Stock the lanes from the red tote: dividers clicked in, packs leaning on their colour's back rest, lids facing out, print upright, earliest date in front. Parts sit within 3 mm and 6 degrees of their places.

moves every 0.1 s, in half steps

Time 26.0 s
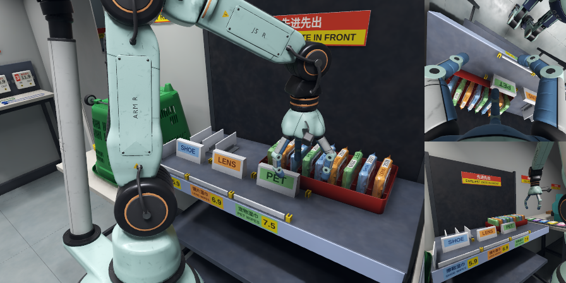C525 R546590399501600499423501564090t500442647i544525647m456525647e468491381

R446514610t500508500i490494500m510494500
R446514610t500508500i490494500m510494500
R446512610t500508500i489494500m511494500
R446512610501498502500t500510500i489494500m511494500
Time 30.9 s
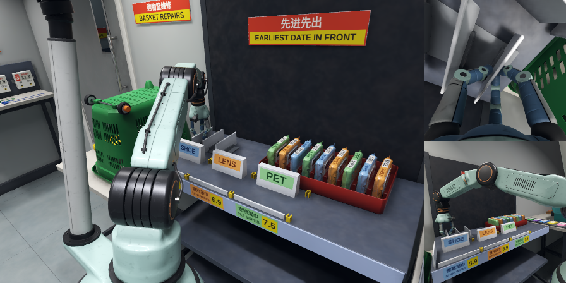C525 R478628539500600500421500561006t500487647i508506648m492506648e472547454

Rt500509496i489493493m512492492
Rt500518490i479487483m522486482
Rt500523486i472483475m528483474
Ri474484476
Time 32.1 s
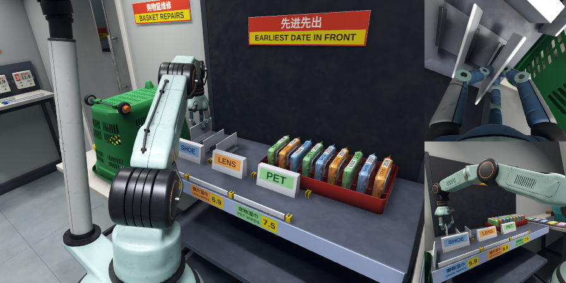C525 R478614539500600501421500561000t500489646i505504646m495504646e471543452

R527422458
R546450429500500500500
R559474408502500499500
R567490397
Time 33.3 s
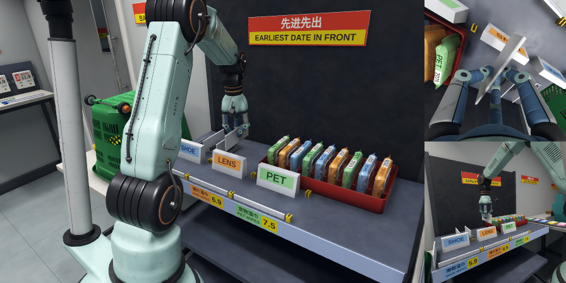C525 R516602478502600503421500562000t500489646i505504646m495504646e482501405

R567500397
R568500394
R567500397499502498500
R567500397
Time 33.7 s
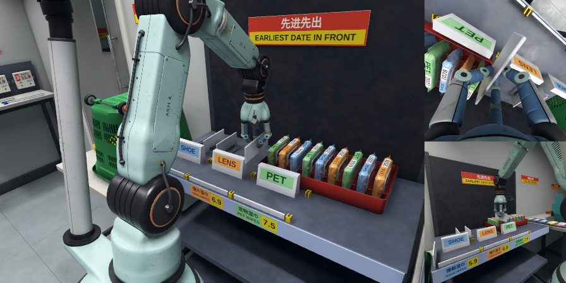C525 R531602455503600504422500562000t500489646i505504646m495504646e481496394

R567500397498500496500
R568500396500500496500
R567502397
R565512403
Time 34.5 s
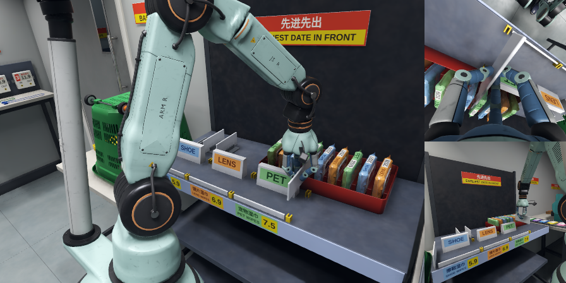C525 R554613419505600505422501562000t500489646i505504646m495504646e487497389

R502560499
R501538502
R500522500
R498512501
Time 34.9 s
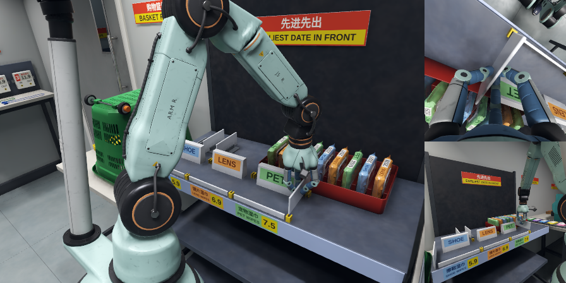C525 R554622418505600504422501562000t500489646i505504646m495504646e493499392

hold
R500500500
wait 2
R500500500
hold
R502502504499500498500
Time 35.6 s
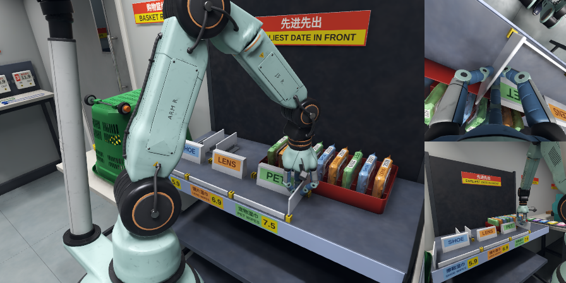C525 R554623418506600504422502562000t500489646i505504646m495504646e493499392

R503504505496500497500
R502508504
R500510500
R496508497
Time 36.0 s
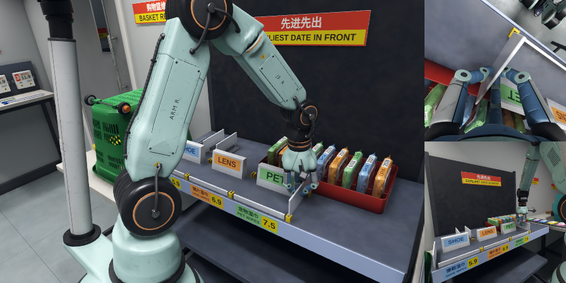C525 R554625419507600503422503562000t500489646i505504646m495504646e494500393

R496506497
R499506498498502501500
R502506499495502503500
R501508502495500503500
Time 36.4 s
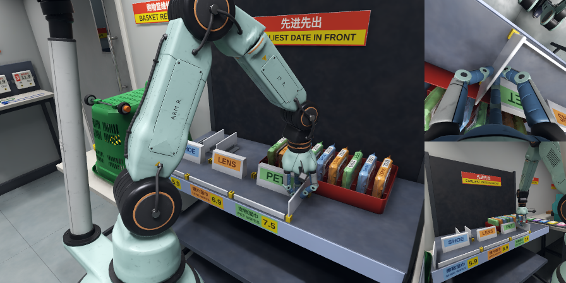C525 R554626419505600501422504563000t500489646i505504646m495504646e495501394

R501512502495500503500
R502516504496500505500
R502518504
R501518502498500501500
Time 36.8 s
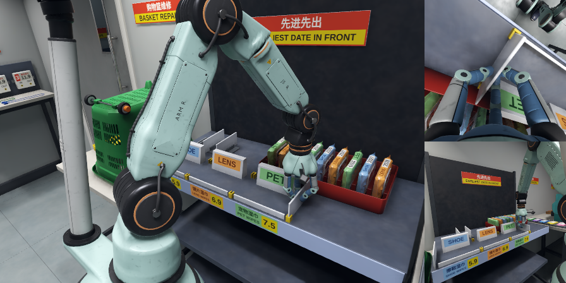C525 R555629419503600498422504563000t500489645i505504646m495504646e498503396

R500518500
R499520498
R502524499
hold
Rm526483477
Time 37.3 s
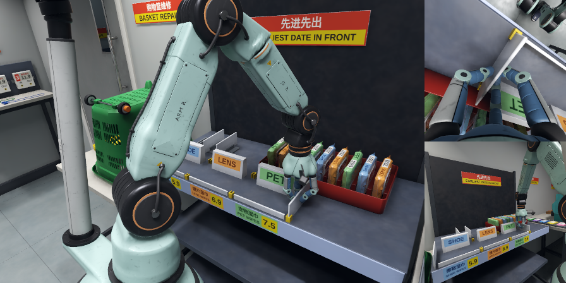C525 R555630419504600498422504563000t500490645i505504646m496504646e499503396

R500512500
R500502500
R500498500
R500494500
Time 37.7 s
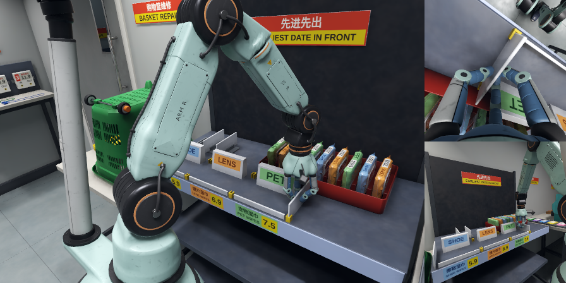C525 R555630419503600498422504563000t500489645i505504646m495504646e499503396

hold
Rt500522487
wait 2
R500498500t500511494i486491490m514491490
Rt500499500i499500500m500499500
R500484500t500498500i502501500m498501500
R500464500t500496500i503502500m497502500
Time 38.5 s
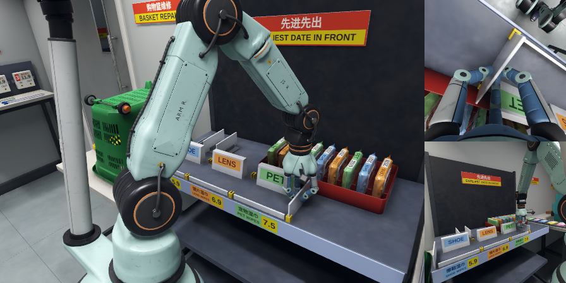C525 R555628419503600498422504563004t500487646i507506647m493506647e498503396

R499434498t500493499i508504499m491504499
R499412498t500491500i509504500m490504499
R495416507t500496501
R488436520t500498501i506502501m494503501
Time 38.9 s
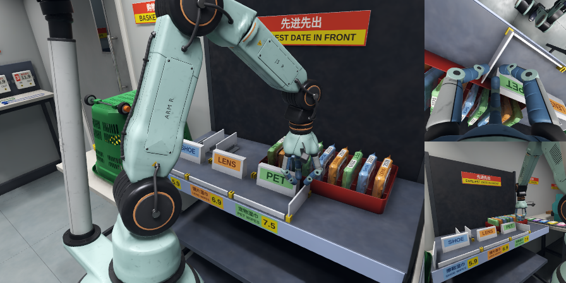C525 R554614419504600498422504563019t500480646i514509646m486509646e489497391

R472462549
R456480577501498502500
R444492597m499500500
R439498604
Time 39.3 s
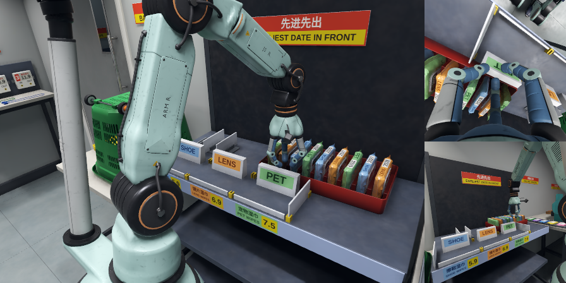C525 R546606435503600498422504562026t500479647i518510647m482511647e485497392

R438500607
R438502607
R438502607
R438500607504500503500
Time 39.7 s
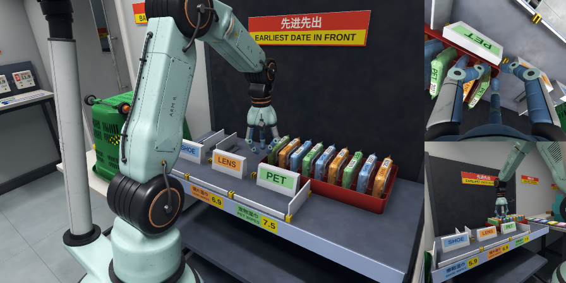C525 R532606458503600498422504562026t500479647i518510647m482510647e485499400

R438500607
R440502606
R440502606501498502500
R438500607
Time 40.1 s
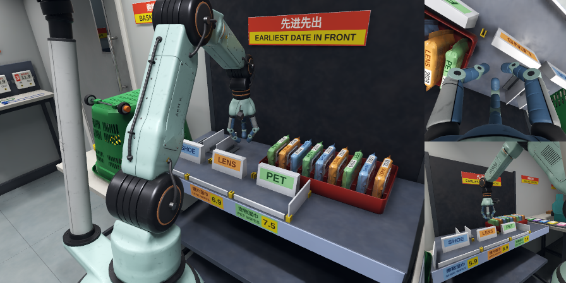C525 R519606482503600499421503562026t500479647i518510647m482510647e485505412

R438500607
R440500606504500503500
R440500606
R439502604
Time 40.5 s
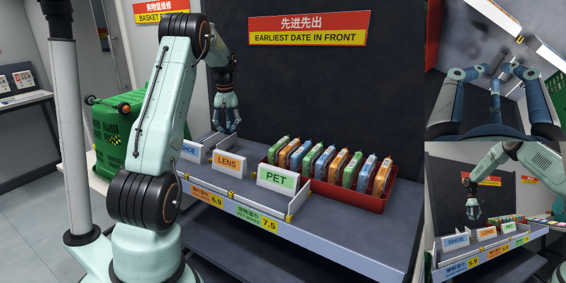C525 R506606505502600499421502562026t500479647i518510647m482510647e483514426

R439502604
R443504600503498501500
R456514577
R472524549
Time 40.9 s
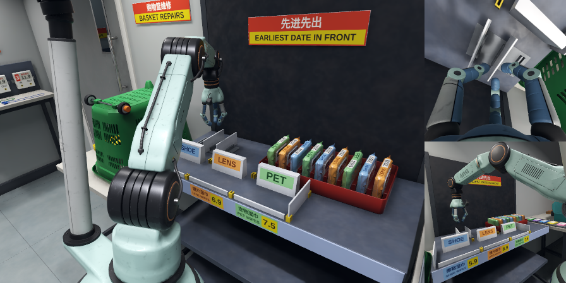C525 R495607524501600500421501561026t500479647i518510647m482511647e479528441

R487534523
R498540508
R501532502
R500520500
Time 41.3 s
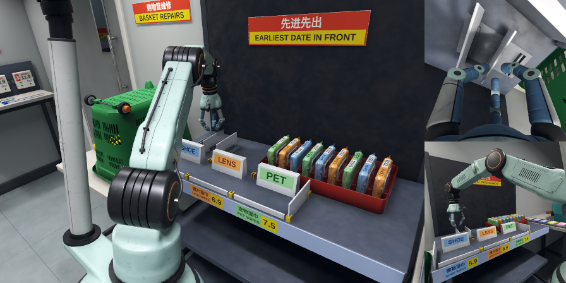C525 R492615529501600500421501561026t500479647i518510647m482511647e478533445

R502510499
R502504499
R500502500
hold
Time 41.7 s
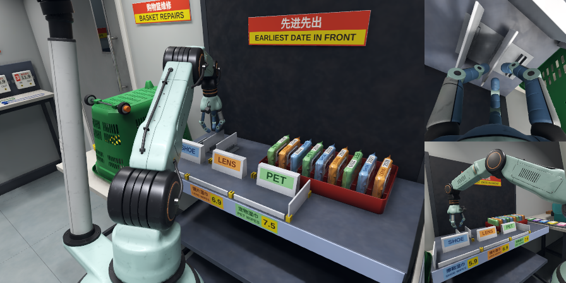C525 R492616529501600501421501561026t500479647i518510647m482511647e479533445

hold
hold
R503510496
R503520494t500504500i496498500m504498500
R502532495t500506498i492496497m507496497
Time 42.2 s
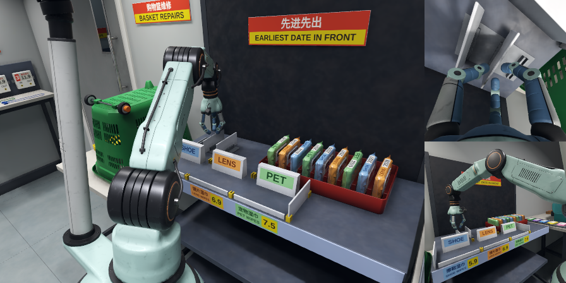C525 R492618528501600501421501561025t500480647i518510647m482510647e479533445

R501540497t500504500i497498500m504498500
R500538500t500507497i490494495m509495495
R500530500t500502501i498499501m501499501
R500518500t500503501i498499501m502499501
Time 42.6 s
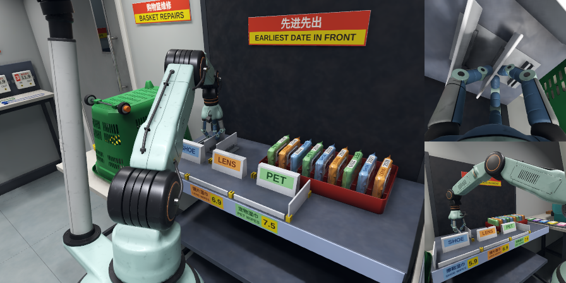C525 R492626528501600501421501561008t500487645i509506644m490506644e479535446

R500510500t500496502i500500503
R500506500i498498501m502499501
Ri496497500m503498500
Ri495497500m504498501
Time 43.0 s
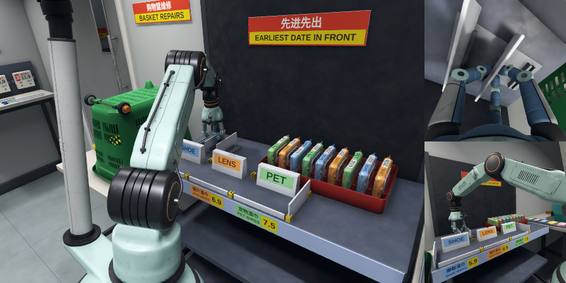C525 R492627528501600501421501561011t500483647i509506647m490506647e479536446

Ri495496500m504497500
Ri495496499m505497500
Rt500502499i497497498m503498498
Rt500511495i486491490m513492491
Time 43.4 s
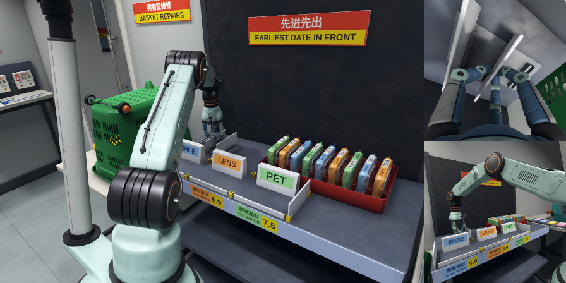C525 R492627528501600501421500561007t500483647i507505648m492505648e479536446

Rt500520490i476485481m523486482
Rt500523487i471483475m528484477
hold
hold
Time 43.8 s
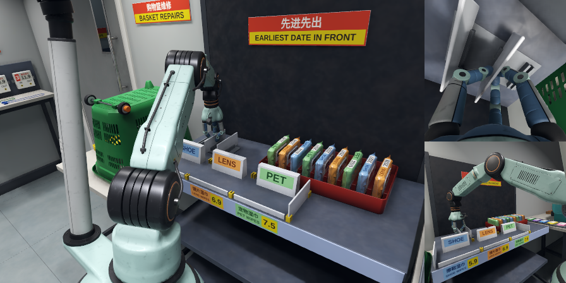C525 R492628528501600501421500561000t500488645i505503646m495503645e479536446

R500484500
R500464500
R499434498
R500410496
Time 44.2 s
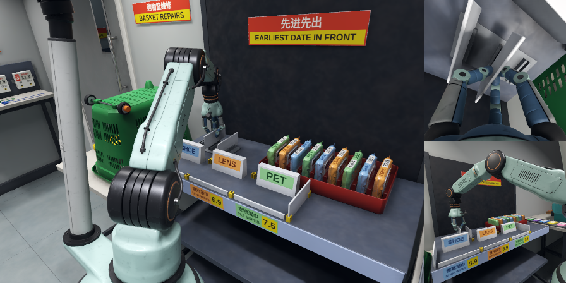C525 R493620528501600501421501561000t500488645i505503646m495503645e479533445

R504406482
R511420462
R523446430500500500500
R529472404502500499500
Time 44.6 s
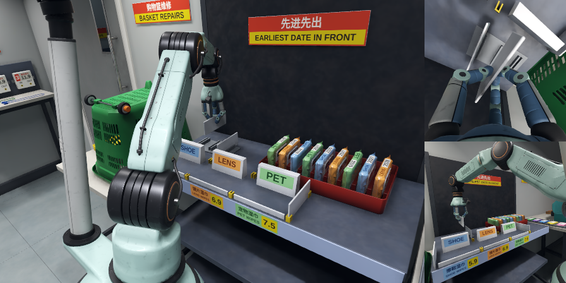C525 R495603520501600501421500561000t500488645i505503646m495503645e479521435

R532488389
R535496385501502497500
R535500385
R535500385501500497500
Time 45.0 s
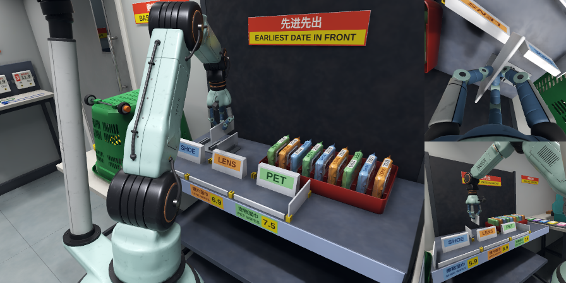C525 R502601495503600503421500562000t500488645i505503646m495503645e480505415

R535500385501500497500
R535500385
R533502386499502498500
R532504389501502497500
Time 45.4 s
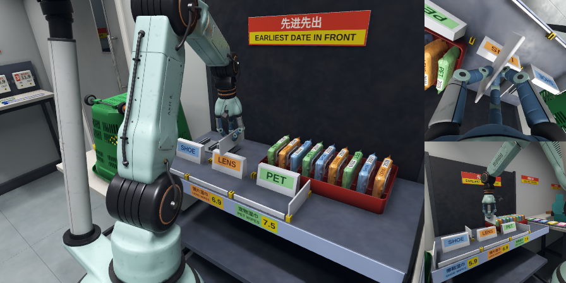C525 R510602470504600505422500562000t500488645i505503646m495503645e478496397

R531516399
R527534412499500498500
R518558445
R508572477
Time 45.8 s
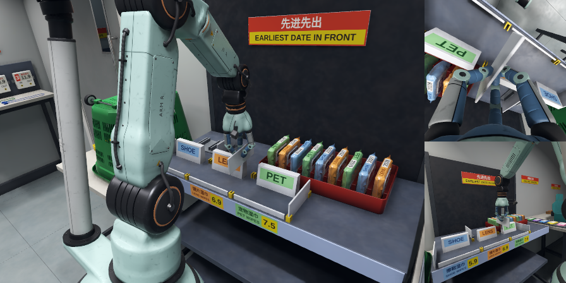C525 R515609451505600506422501562000t500488645i505503646m495503645e476494388

R503568494
R502552499
R500534500
R498520501
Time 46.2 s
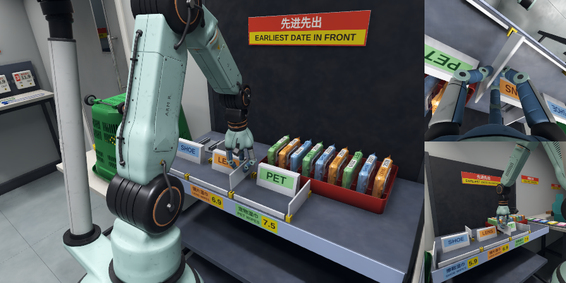C525 R516621450505600505422501562000t500488645i505503646m495503645e480496395

R500508500
R500504500
R500502500
hold
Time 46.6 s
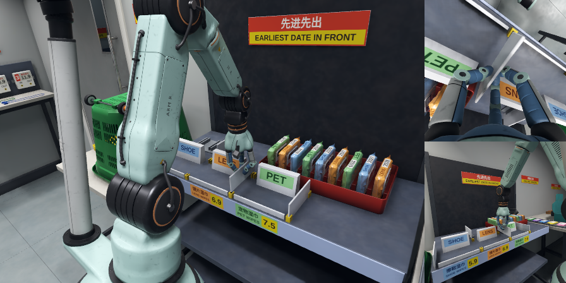C525 R515622451505600505422501562000t500488645i505503646m495503645e480497396

hold
R499502503499500498500
R498506505498500496500
R500510504
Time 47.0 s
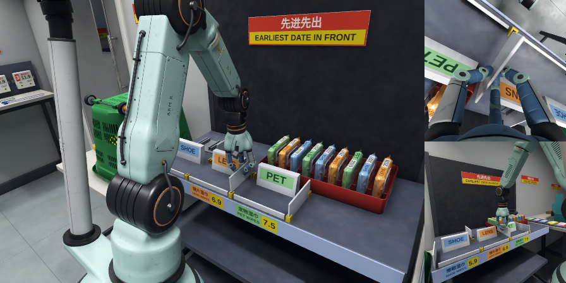C525 R515623451507600504422503562000t500488645i505503646m495503645e481497397

R501510502
R499508498
R496506497
R497506499498500501500
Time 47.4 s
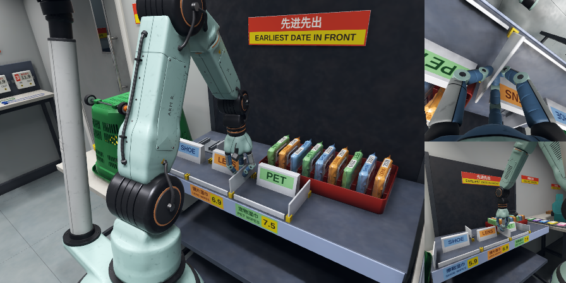C525 R515625451507600504422503562000t500488645i505503646m495503645e481498398

R500506500496500502500
R503508501495500503500
R504512503496500505500
R502514504496500505500
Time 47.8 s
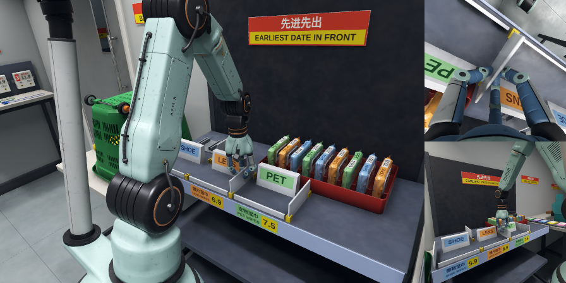C525 R515627451504600501422503562000t500488645i505503646m495503645e483499400

R502516504496500502500
R501518502
R500518500m526485478
R500522500
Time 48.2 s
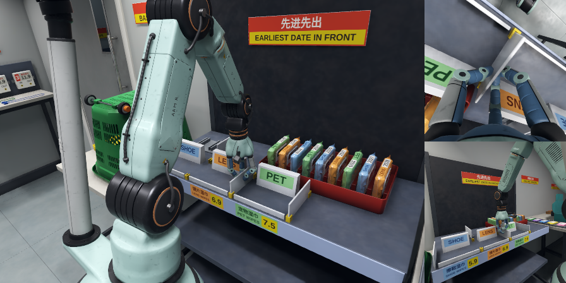C525 R516629451504600500422503562000t500488645i505503646m495503645e485500403

R501528502
hold
R500524500t500519489
R500514500
R500504500
